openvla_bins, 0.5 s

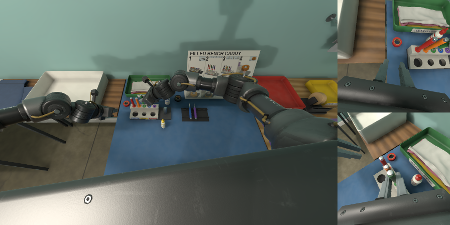R -151 -77 720, -65 13 75, 38 -79 48, 13. L -317 -16 704, 13 -6 99, 98 18 -12, 28. Camera 703, 0 -51 -86

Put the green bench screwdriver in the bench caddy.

128 137 143 128 128 128 0 128 128 128 128 128 128 64
